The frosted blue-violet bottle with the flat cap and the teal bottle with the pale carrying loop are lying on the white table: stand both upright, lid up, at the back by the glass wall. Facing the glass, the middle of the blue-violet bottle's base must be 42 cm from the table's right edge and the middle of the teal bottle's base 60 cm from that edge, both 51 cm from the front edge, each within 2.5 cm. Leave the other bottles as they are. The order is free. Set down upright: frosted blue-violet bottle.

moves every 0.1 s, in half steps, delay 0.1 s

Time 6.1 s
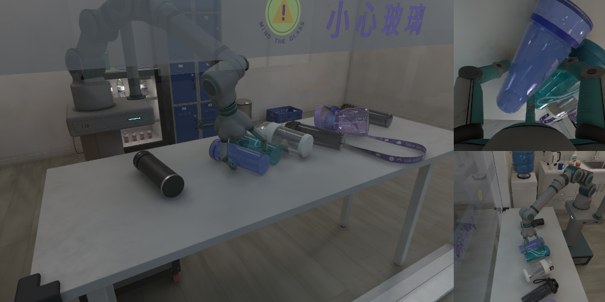C523 R511594463526593527561463570100t500447680i555533679m447534679e421474502

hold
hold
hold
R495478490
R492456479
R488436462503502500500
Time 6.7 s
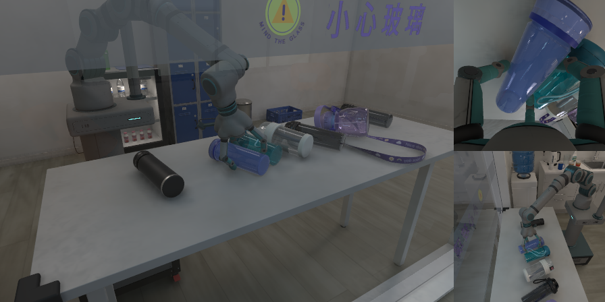C523 R510592462525593527562463570099t500446680i554532679m447533679e421474502

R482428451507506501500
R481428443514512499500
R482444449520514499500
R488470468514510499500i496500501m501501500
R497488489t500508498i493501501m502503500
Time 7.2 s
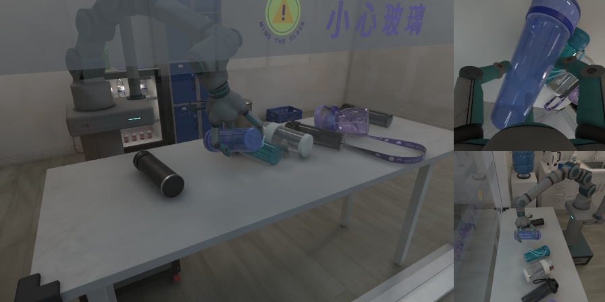C523 R506575450529590533567456560095t500450680i555529679m447528679e416471495

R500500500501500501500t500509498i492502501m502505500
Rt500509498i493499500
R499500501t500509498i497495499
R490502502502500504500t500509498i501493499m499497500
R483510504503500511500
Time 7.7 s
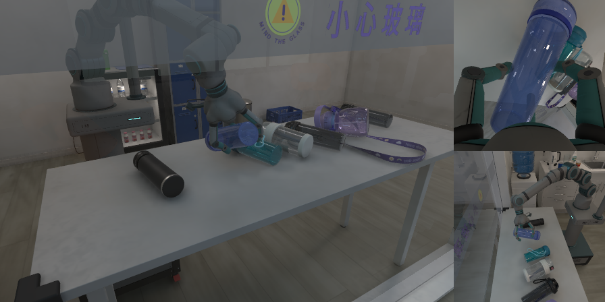C523 R505573448529589535568455558091t500454679i548534680m449534679e415472494

R478520504507502519500
R475530507507502528500
R475540510510500533500
R479548508510500536500
R482556505509502532500
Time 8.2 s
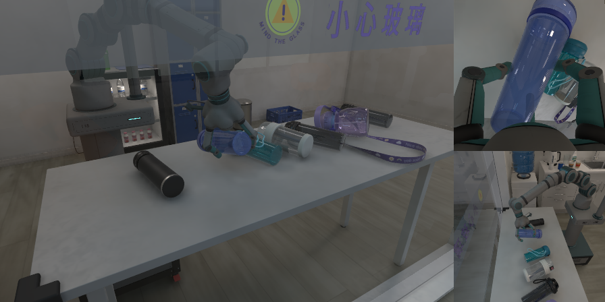C523 R498581450507591542578469555092t500454679i550533679m448532679e423484491

R488558505507502522500
R492552503505500512500
R496540502
R499526501
R500516500
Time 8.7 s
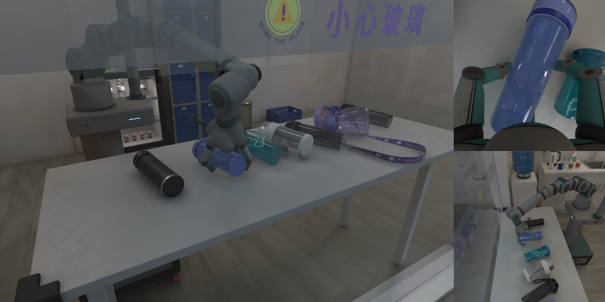C523 R495594451494589546582478553092t500454679i550533679m448532679e427496489

R500508500
R500504500
Ri503496500
Ri504495500
hold
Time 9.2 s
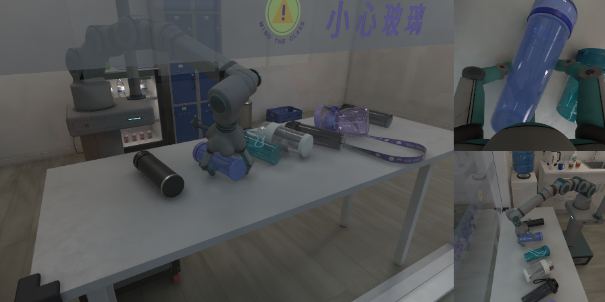C523 R495597451495589546582478553091t500454679i551533679m449532678e427497489

Ri502494499
Rt500506498i500496499
Rt500502499i500499500m500499500
Rt500499500i500501501m499501500
Rt500497500i502502501m497502500
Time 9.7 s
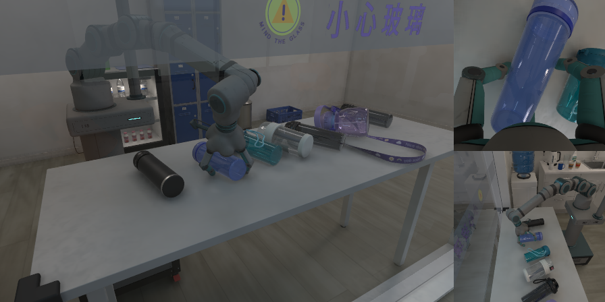C523 R495597451495589545582478553093t500454679i553532678m449532678e427496489

Rt500496500i504502500m495503500
Rt500475499i516507499m483508500
Rt500471498i519508499m478509500
Rt500480499i510504500m478508500
Rt500490499i498499500m482505499
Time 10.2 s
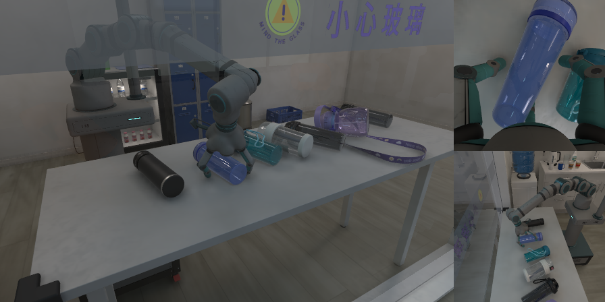C523 R495596451495589545582478553126t500431679i567539679m440539678e427496489

Rt500502500i491495500m499496500
Rt500507501i496497501m505493501
Rt500513501i492495501m513488501
Rt500515500i487493500m518486500
Rt500512499i488493499m515488499
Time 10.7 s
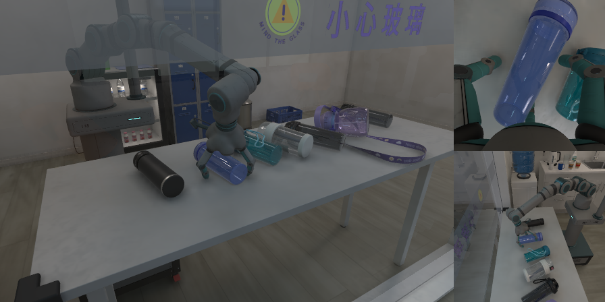C523 R495596451495589545582477553123t500431679i563536680m439538679e427496489

Rt500505500i488493498
Rt500498500i496498499m499500500
R501500501500500500500t500494501i502501500m494503501
Rt500489501i511506501m488507501
R501500501t500485501i512507501m485509501
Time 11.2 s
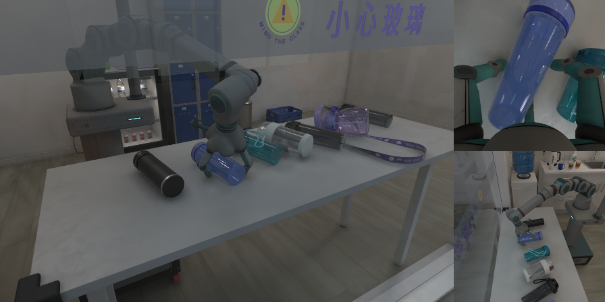C523 R495597452494589545582478553096t500440678i550529678m451528678e427497489

Rt500486500m485508500
R499502501t500489500m487506500
R499502501t500493499m489504499
R499502501500500500500t500497500
R500496503497500500500
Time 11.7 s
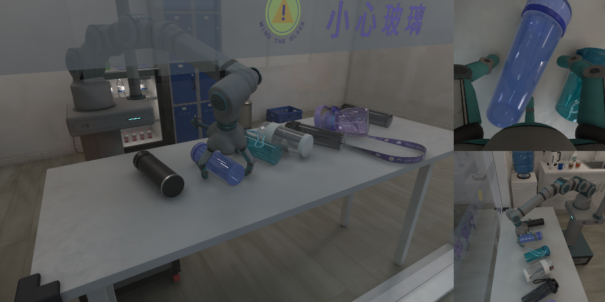C523 R496596452495589545582478553127t500423679i562536679m438537679e427496489

R499488504493500499500t500502500
R497478506486500498500t500505500m499499501
R498472509480500498500t500506500m505497501
R498468511474502499500m506497501
R494466513470502497500m505498500
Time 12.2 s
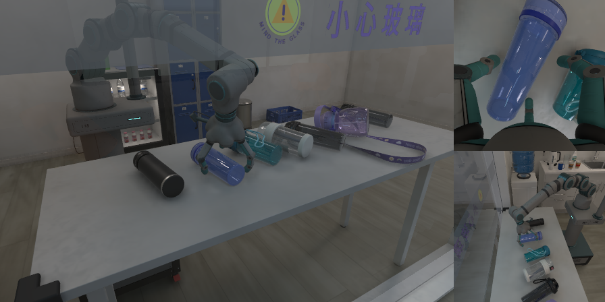C523 R495592453496593536582482555128t500427679i562536679m433538679e425486494

R494464513469500496500
R494466513470500497500
R495470512473500500500
R496472510477500498500
R496476507484500499500
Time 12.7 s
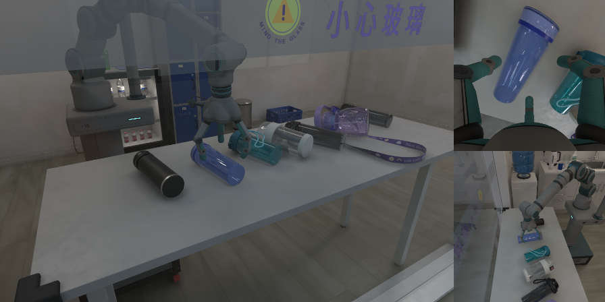C523 R494583455499600509582496557123t500429679i562536679m438536679e418467507

R497480503490500499500
hold
R500496500
R500500500499500501500
hold
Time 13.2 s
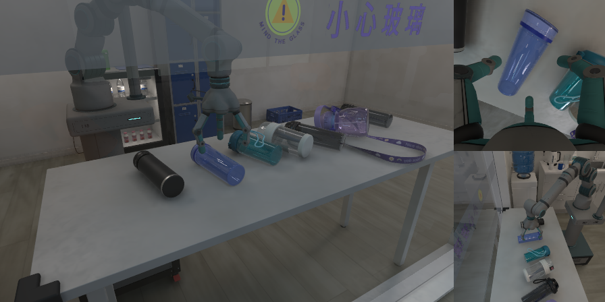C523 R493580456500600501582499558123t500429679i562536679m438536679e415462511

hold
R494516497
R490532496500498500500
R490542496
R494540497
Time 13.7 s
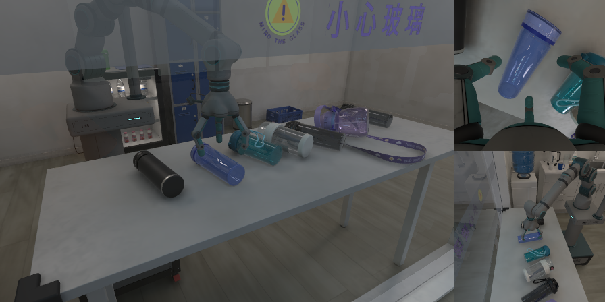C523 R492583455499600500581500558123t500429679i562536679m438536679e415463511

R497536500
R497528500
R500522500
R500518500
R500512500
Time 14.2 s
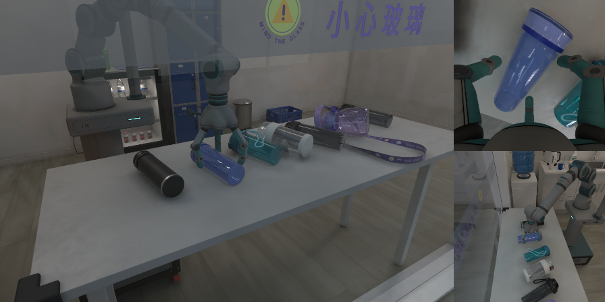C523 R491592455499600500581500558123t500429679i562536679m438536679e418467509

R500506500
hold
hold
hold
Rt500511500i492495500m508495500
hold
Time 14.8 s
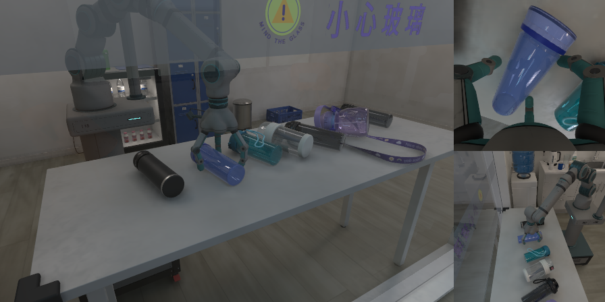C523 R491594455500600500581500558123t500429679i562536679m438536679e418468509

Rt500510500i492495500m507496500
Rt500509500m504498500
Rt500508500
Rt500509500m503498500
Rt500509500i498498499m504497500
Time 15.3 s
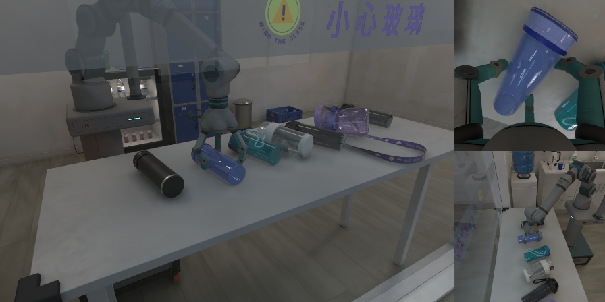C523 R491594455500600500581500558101t500443679i553531679m446532679e418468509

Rt500509500i498496499m505494500
Ri498495499m505493500
Ri497493499m504491500
Ri497491499m503491499
hold
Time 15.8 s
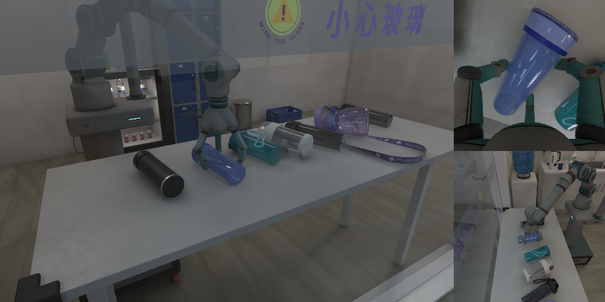C523 R491594455500600500581500558098t500444681i553531679m449531679e418468509

Rt500512498i499499500m499499499
Rt500514497m498499499
Ri499498501m498498499
Ri499493501m499494500
Ri498491501m500492500
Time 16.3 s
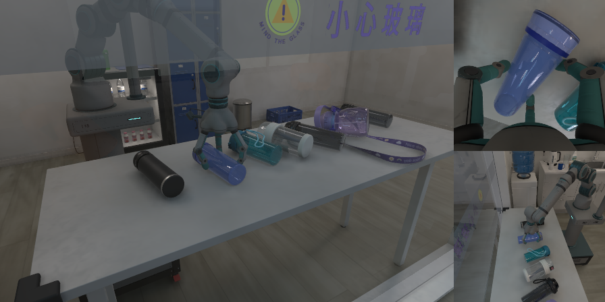C523 R491594455499600500581500558099t500447680i552534679m447534678e418468509

Ri497491500m502491500
Ri496490499m503491500
hold
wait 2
R500478497
R498452493
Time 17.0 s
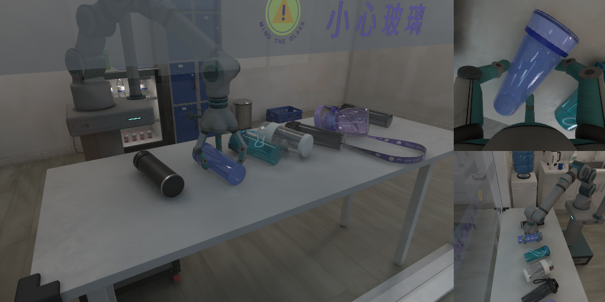C523 R491594455499600500581500558098t500446680i551533680m447532679e418468509

R501426484504502498500
R499418475508506497500
R501418463515514495500
R499434462522520493500
R497466476517514496500
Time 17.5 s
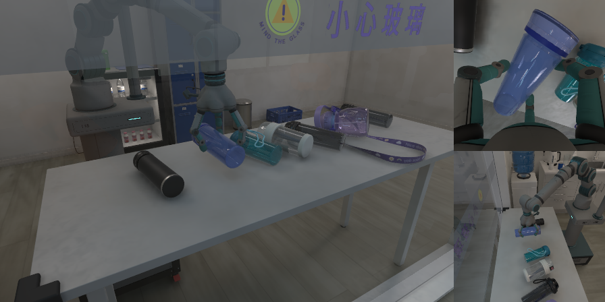C523 R491572448505599511586491549098t500446680i551533680m447532679e413463505

R500488492
hold
hold
R501484499496488510500
R502468491493476520500
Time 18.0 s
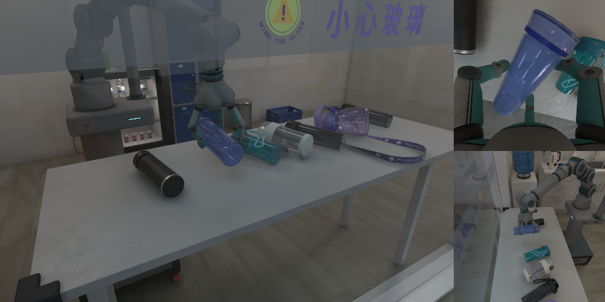C523 R491571447504599513587490549098t500446680i551533680m447532679e413463504

R503464484490466529500
R503470479488458537500
R506476476487454542500
R506482473488454543500
R503486470487452545500
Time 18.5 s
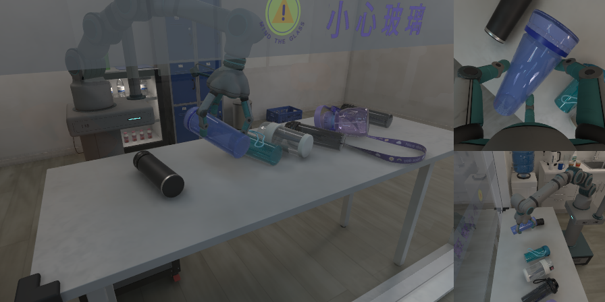C523 R491562441470595498561521576098t500446680i551533680m447532679e424475504

R501490472485452543500
R503494470485452543500
R501496469485452543500
R500500467485450543500
R500500467485450543500
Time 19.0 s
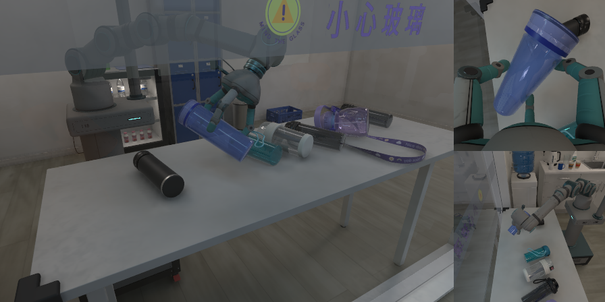C523 R491559431443575467508546589098t500446680i551533680m447532679e437494506

R498504469485452543500
R498504466484452542500
R498508466484450542500
R497508468487450542500
R495510466487450542500
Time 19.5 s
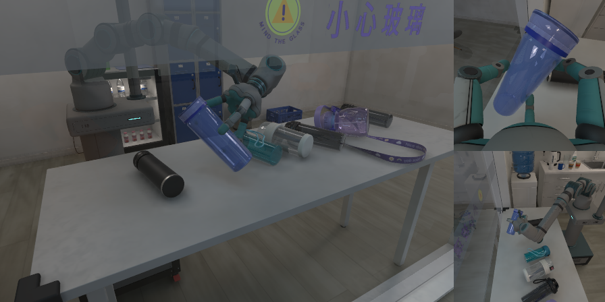C523 R490559421442544431450548572098t500446680i551533680m447532679e437494511

R494514465487450542500
R494516465487450542500
R494518465487450542500
R492524464487452542500
R491528462487452539500
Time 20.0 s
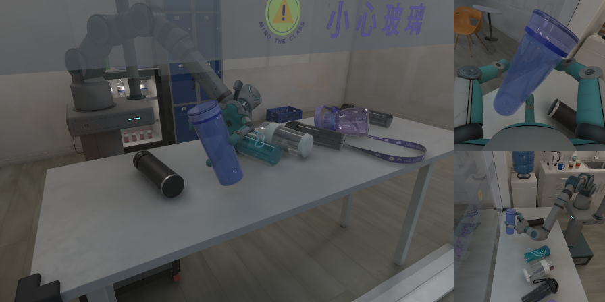C523 R490562410469515406410525534098t500446680i551533680m447532679e432487510

R491532468489456536500
R492538474490464532500
R495542482494476519500
R497538489498488509500
R498522493
